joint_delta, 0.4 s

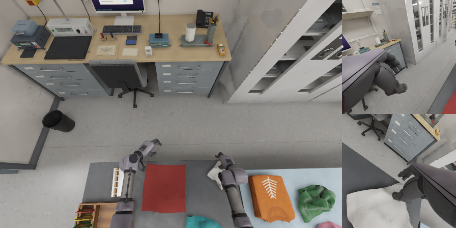R joints -24 10 88 10 -37 0, 267 -335 815, -17 0 -99, 99 -1 -17, 55, tips 17 34 125, 26 104 125, 5 103 125, -11 41 66, -27 38 60. L joints -13 -4 92 54 -48 -51, 374 82 890, 8 -47 -88, -86 42 -30, 43, tips 15 -18 124, 23 -76 125, 5 -76 125, -11 -40 66, -27 -37 59. Torso joints 687. Base. Camera 220 -2 1777, 41 -1 -91, -3 -100 0

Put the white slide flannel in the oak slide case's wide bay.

R552496476495400497499t500502499i500500500m500500500r500500499l500500500 L500500501500500501501t500500500i500500500m500500500r500500500l500500500 B500500500
